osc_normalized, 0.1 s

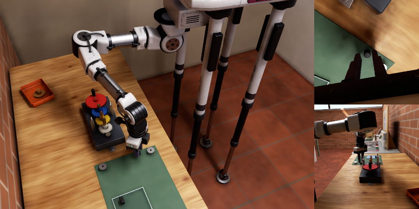R 473 359 881, 0 0 -100, -57 -82 0, 25. Base. Camera 592 1016 1850, -20 -66 -73, -96 28 1

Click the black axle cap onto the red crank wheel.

[0.002, 0.001, -0.011, 0.000, 0.000, 0.000, 0.55, 0.000, 0.000, 0.000]
